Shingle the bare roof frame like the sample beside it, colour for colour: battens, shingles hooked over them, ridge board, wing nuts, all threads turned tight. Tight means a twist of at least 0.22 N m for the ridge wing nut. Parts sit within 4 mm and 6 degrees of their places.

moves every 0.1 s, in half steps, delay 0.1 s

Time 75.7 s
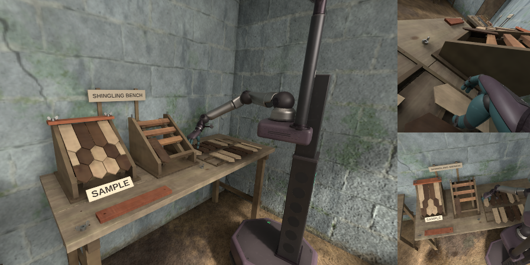C514 R495617584500600500428500430063t515508625i524586625m507586625r490540566l479539559e590523603

R500500500
R500506500
R500514497e498520499
R500520497
R500518497
R498512499500500500500
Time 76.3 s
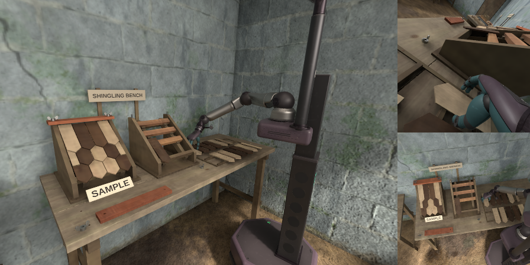C514 R495620584500600500428500430063t515508625i524586625m507586625r490540566l479539559e589526602

hold
R501502498
hold
Rt500505500i500495500m500495500
R503500500
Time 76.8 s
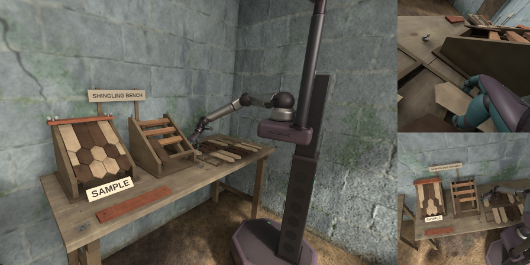C514 R494621584500600500428500430063t515508625i524586625m507585625r490540566l479539559e589527602

Ri500495500m500495500
Rt500499500i500495500m500499500
Rt500506500i500498500m500498500r500500499
Rt501513499i499495500m500495499r500500497l500500498
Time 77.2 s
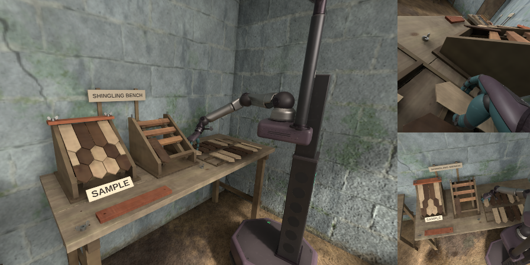C514 R494621584500600500428500430056t515510625i524580625m507581625r490540566l479539559e589527602

Rt501520497i499493499m500492498
Rt501518498r500500497l501500497
Rt501518498i499490499m499490498r500500497
R501500498l501501497
Rr500500497
Rl500500498
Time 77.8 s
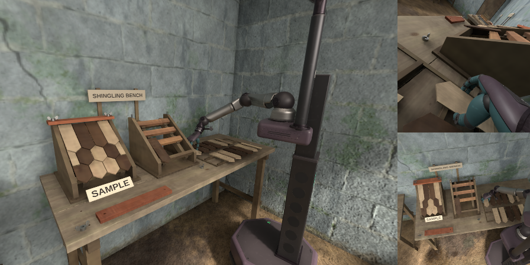C514 R494621584500600500428500430053t515513624i523581625m506580625r490540562l479539556e589527602

R500490500i500491499r500501497l500500498
R500476500
R501450498
R502422497r500501498l500501498
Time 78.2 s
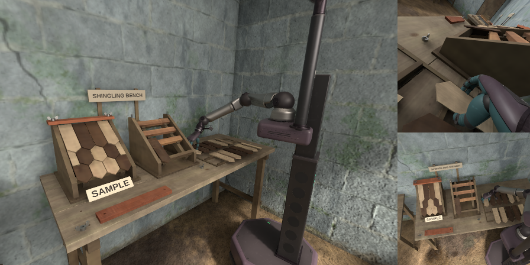C514 R494620584500600500428500430053t515512625i524580625m506580625r490541559l479540553e589526602

R500396493502500501500
R500380490503500502500
R499372484504500505500t500519497r500501499l500501499
R498370479505500506500e523412492
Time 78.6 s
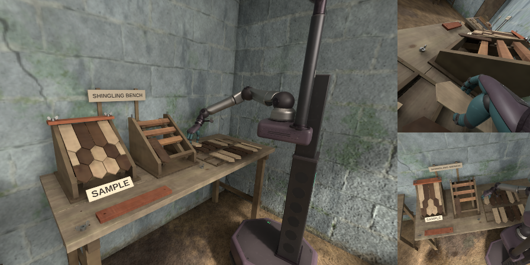C514 R494604583499600501428500430053t515512625i524580625m506580625r490542557l478541551e591513603

R496370472507500508500e520414487
R495372466508500509500e519414482
R493374460508500509500e515414476
R490376450508500509500e510414470
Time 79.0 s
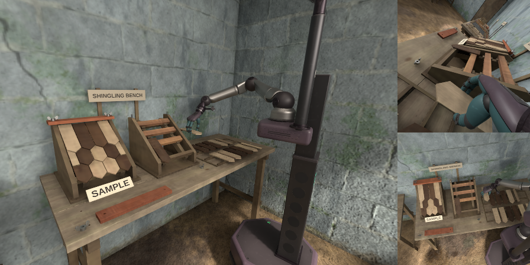C514 R493577579494600506428500430053t515512624i524580625m506580625r490542556l478542551e597493599

R486382442508500509500e505416464
R485386434508500509500e501418458
R482394424508500509500e495422454
R479402414508500509500e488426449
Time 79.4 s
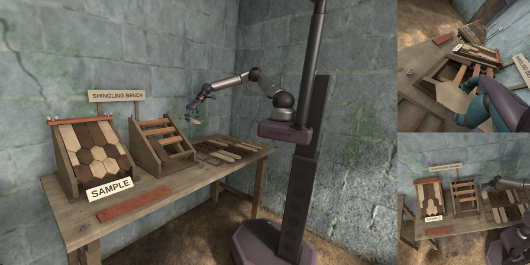C514 R490559570489599511428500430053t515512624i524580625m506580625r490542556l478542551e597481594

R474416404508500509500
R472430394508500509500
R466448388508500509500
R464470381508500509500
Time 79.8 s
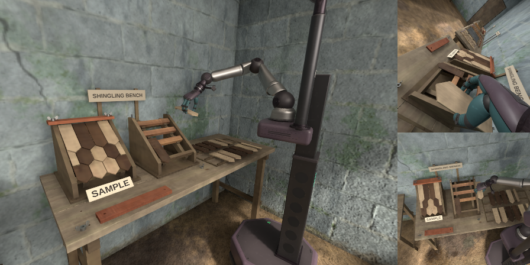C514 R484542551483597517428500431053t515512624i524580625m506580625r490542556l478542551e592465581

R460496380510500510500
R457524383510500510500
R457550393508500509500
R460572406508500509500
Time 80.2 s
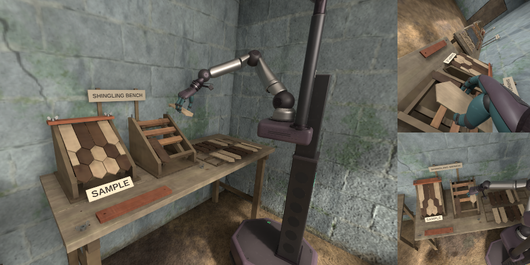C514 R477541532479595522428500431053t515512624i524580625m506580625r490542556l478542551e584459569

R462592424510500510500
R465606439509498512500
R469616457507498510500
R474622475507500508500
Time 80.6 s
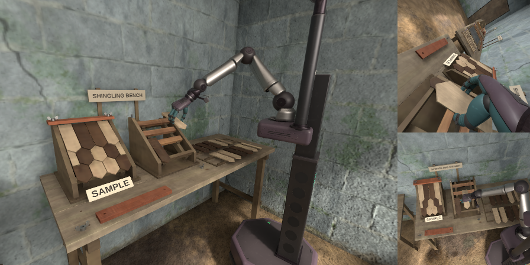C514 R469557517474593527428500431053t515512624i524580625m506580625r490542556l478542551e569458553

R476622489505500506500
R480616500
R484598508503500502500
R490572510
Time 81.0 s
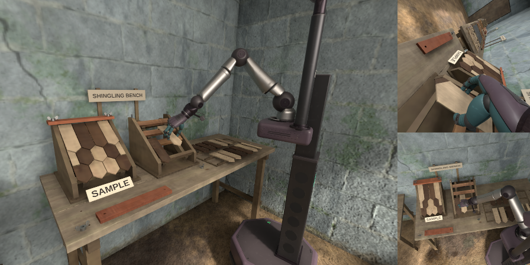C514 R464578514471591530428500430053t515512624i524580625m506580625r490542556l478542551e555465535

R494542508t502518497i499491499m501491498r499501500
hold
hold
hold
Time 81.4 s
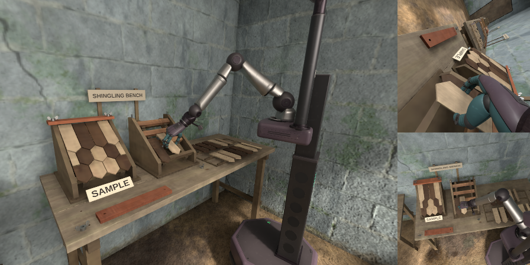C514 R462589515470590531428500430053t515512624i524580625m507580625r490543556l478542551e549471530

hold
hold
hold
R504498501
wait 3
R502502504500500503500
R500508507
R497514508
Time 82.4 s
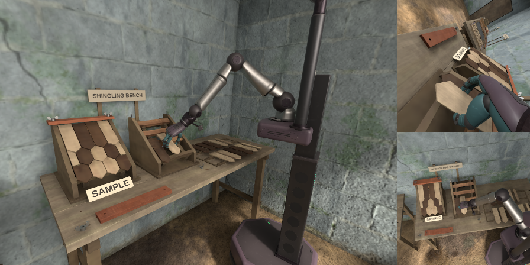C514 R462589516470590531428500430053t515512624i524580625m507580625r489543556l478542551e549471529

R494518508e487518498
R496520509e487520500
R498518506e489518502
R500512503e492512501
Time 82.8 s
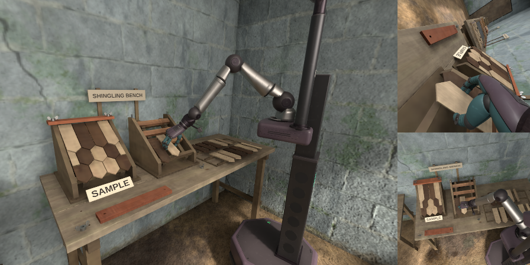C514 R461593517469590531428500430053t515512624i524580625m507580625r489543556l478542551e547474529

R504506498500498500500t501514499i499493500m499493499e496506499
R505502496t500505500i500498500m500498500e498504496
Rt500499500i500501500m500501500e499502494
Rt500497500i500503500m501503500
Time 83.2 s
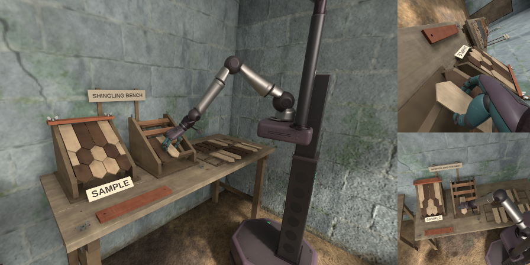C514 R461594517469590531429500430054t515511624i524581626m507581625r489543556l478542551e546475528

Rt500496500i500505500m500505500
hold
Rr500498503l500499503
Rr500499503
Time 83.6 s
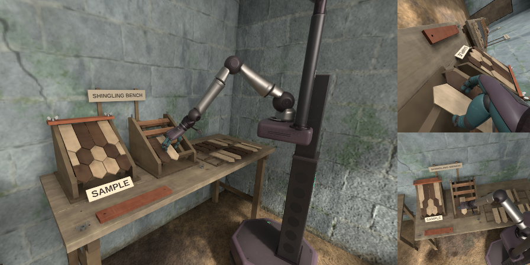C514 R461594517469590531429500430063t515508624i524585626m507585625r489543556l478542551e546475528

R504496501r500498507l501498506
R508488496l501499504
R516480492t500501500r500500504l500500503
R534474495498500499500m499500500r500500502l500500502
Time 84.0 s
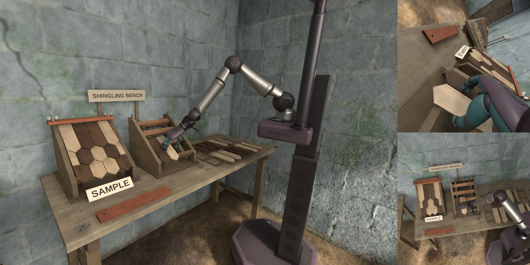C514 R461594517469590531429500430064t515507624i524586625m507586625r490541562l478540556e547474528

R556476505r500500502
R582486521495500496500
R603498536493500492500l501500501
R615508550490502490500r500499501l501500501
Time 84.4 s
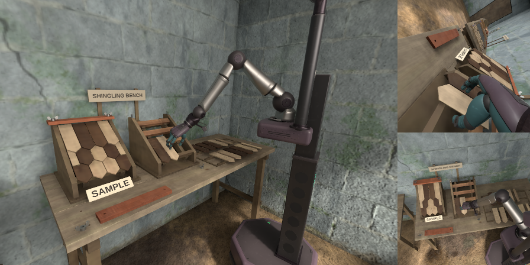C514 R472590518471591529429500430063t515508624i524586625m506586625r490541565l478540558e553466528

R618514556487502488500
R617520557486500485500
R614524558486500485500e532492581
R613526559486500485500e530498577
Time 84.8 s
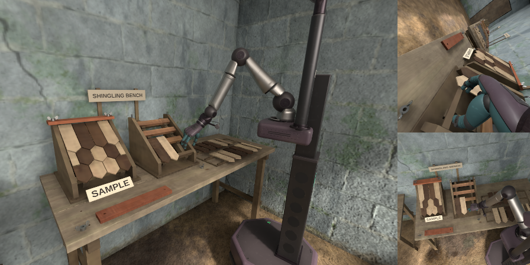C514 R493593528478595523428500430063t515508624i524586625m506586625r490540566l479539559e559463541

R613528559484500485500e529504574
R613530559484500485500e528508576
R613534559484500485500
R610536560486500485500
